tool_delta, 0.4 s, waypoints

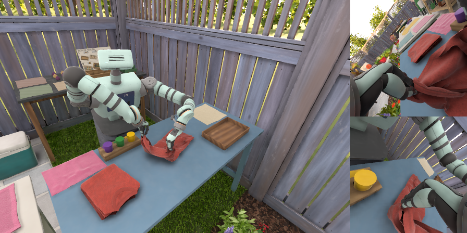R -160 634 802, -4 100 -6, 57 7 82, 0, tips 11 36 105, 18 39 104, 5 45 106. L 1 633 691, -4 100 -7, 57 8 82, 0, tips 13 -27 105, 18 -38 104, 3 -37 105. Base. Camera 775, 2 53 85, 100 -4 0

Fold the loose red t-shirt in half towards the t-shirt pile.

R500509498501500500500t505533484i497484492m499489494 L499508498501500500501t503472488i497516491m502508495 B467589500
